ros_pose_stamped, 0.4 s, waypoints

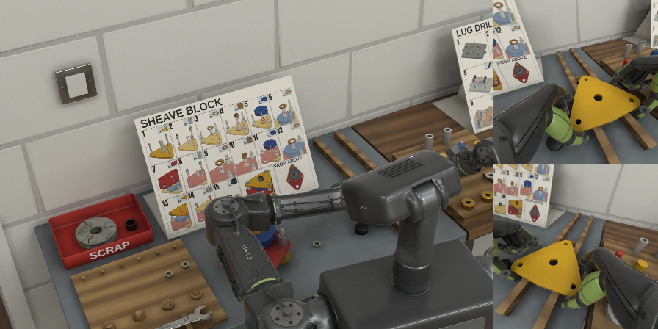R 483 -272 21, -11 51 -85, 98 19 0, 48, tips 15 2 126, 14 85 126, 6 44 72, -10 40 64, -21 39 58. L 464 -152 22, 5 -51 -86, -99 -11 1, 43, tips 15 -7 124, 14 -86 126, 6 -43 74, -10 -40 66, -22 -39 59. Base. Camera -752 471 1178, 78 -19 -60, -28 -96 -5
right_pose: {position: {x: 0.4828, y: -0.2721, z: 0.0207}, orientation: {x: -0.611, y: -0.744, z: -0.169, w: 0.210}}
right_gripper: {position: 0.0480}
right_thumb: {thumb_x: 0.0149, thumb_y: 0.0015, thumb_z: 0.1258}
right_index: {index_x: 0.0145, index_y: 0.0853, index_z: 0.1255}
right_middle: {middle_x: 0.0065, middle_y: 0.0438, middle_z: 0.0722}
right_ring: {ring_x: -0.0097, ring_y: 0.0403, ring_z: 0.0644}
right_little: {little_x: -0.0210, little_y: 0.0390, little_z: 0.0582}
left_pose: {position: {x: 0.4639, y: -0.1517, z: 0.0222}, orientation: {x: 0.718, y: -0.643, z: 0.195, w: 0.182}}
left_gripper: {position: 0.0432}
left_thumb: {thumb_x: 0.0146, thumb_y: -0.0066, thumb_z: 0.1245}
left_index: {index_x: 0.0141, index_y: -0.0862, index_z: 0.1256}
left_middle: {middle_x: 0.0060, middle_y: -0.0434, middle_z: 0.0741}
left_ring: {ring_x: -0.0101, ring_y: -0.0401, ring_z: 0.0657}
left_little: {little_x: -0.0217, little_y: -0.0392, little_z: 0.0592}
base: {forward: 0.0000, left: 0.0000, turn_left: 0.000}

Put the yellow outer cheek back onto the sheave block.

right_pose: {position: {x: 0.4823, y: -0.2716, z: 0.0209}, orientation: {x: -0.611, y: -0.745, z: -0.169, w: 0.208}}
right_gripper: {position: 0.0282}
right_thumb: {thumb_x: 0.0152, thumb_y: 0.0098, thumb_z: 0.1257}
right_index: {index_x: 0.0157, index_y: 0.0763, index_z: 0.1255}
right_middle: {middle_x: 0.0065, middle_y: 0.0439, middle_z: 0.0676}
right_ring: {ring_x: -0.0096, ring_y: 0.0403, ring_z: 0.0598}
right_little: {little_x: -0.0200, little_y: 0.0390, little_z: 0.0552}
left_pose: {position: {x: 0.4641, y: -0.1519, z: 0.0228}, orientation: {x: 0.714, y: -0.648, z: 0.195, w: 0.178}}
left_gripper: {position: 0.0265}
left_thumb: {thumb_x: 0.0151, thumb_y: -0.0167, thumb_z: 0.1245}
left_index: {index_x: 0.0155, index_y: -0.0807, index_z: 0.1259}
left_middle: {middle_x: 0.0060, middle_y: -0.0435, middle_z: 0.0694}
left_ring: {ring_x: -0.0100, ring_y: -0.0401, ring_z: 0.0611}
left_little: {little_x: -0.0207, little_y: -0.0392, little_z: 0.0562}
